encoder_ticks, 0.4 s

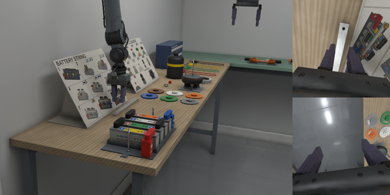R joints 118 -3 -124 118 -47 10 -153, 319 18 423, 0 0 -100, 0 100 0, 94. L joints -15 74 -70 87 -4 -12 86, 44 524 65, 0 0 -100, 0 100 0, 31. Torso joints 768. Base. Camera -1301 -91 516, 90 32 -29, 34 -94 3
3390,2010,641,3395,1514,2158,306,94,1876,2894,1254,3034,1998,1915,3021,31,768,0,0,2048

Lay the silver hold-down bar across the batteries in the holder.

3390,2010,641,3396,1514,2158,307,94,1957,2856,1297,2990,1878,1914,3018,31,768,0,0,2048
